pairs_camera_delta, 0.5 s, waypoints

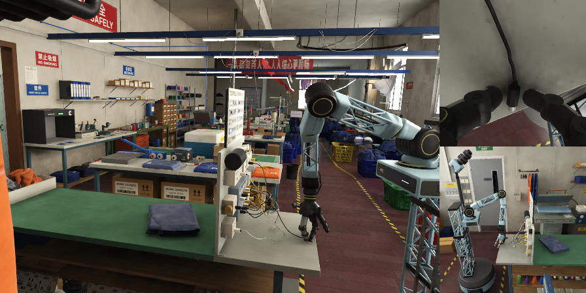R 449 448 1579, -3 100 0, 75 2 67, 22, tips 0 -24 176, 30 125 157, 0 22 178, -30 124 157. Base. Camera 702, 3 -99 -15

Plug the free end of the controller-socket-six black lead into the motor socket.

position x=+0 y=+7 z=+2 rotation rx=+0.0 ry=+0.1 rz=+0.0 grip=+1 thumb thumb_x=+0 thumb_y=+0 thumb_z=+0 index index_x=+0 index_y=+0 index_z=+0 middle middle_x=+0 middle_y=+0 middle_z=+0 ring ring_x=+0 ring_y=+0 ring_z=+0 | base forward=+0 left=+0 turn_left=+0.0
